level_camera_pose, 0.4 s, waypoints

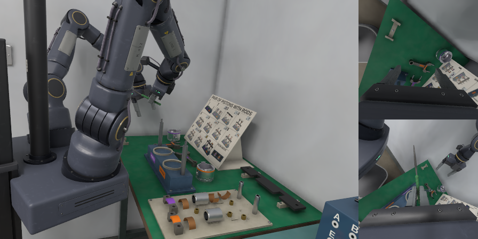R -85 189 981, -36 73 58, 18 -55 81, 7. L -136 312 1295, 31 95 6, 63 -25 74, 91. Base. Camera 484, 3 25 97, 100 -10 0
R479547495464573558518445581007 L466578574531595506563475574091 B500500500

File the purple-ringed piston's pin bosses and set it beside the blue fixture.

R488532477457560567560463571000 L485587588540591508521482596091
